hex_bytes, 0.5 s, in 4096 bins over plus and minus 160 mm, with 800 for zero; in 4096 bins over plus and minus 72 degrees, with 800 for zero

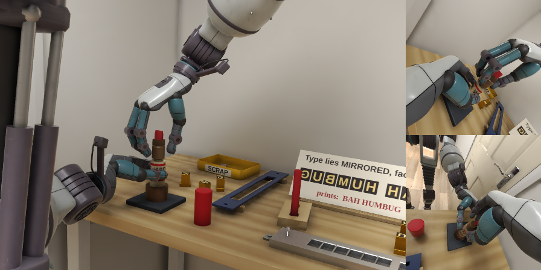R -90 231 971, 1 100 0, -90 0 -43, 41, tips 21 27 153, 34 88 154, 9 88 154. L -98 289 968, 82 17 54, 55 -1 -84, 27, tips 22 -33 153, 30 -80 155, 5 -81 154. Base. Camera 366, 1 20 98, 100 -5 0

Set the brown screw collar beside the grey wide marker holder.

7FF7FF8027FE802C81B747FE8487FF8007CC8008007CC801800800800800800800E687ED7FD8007F1801800800800800800800800
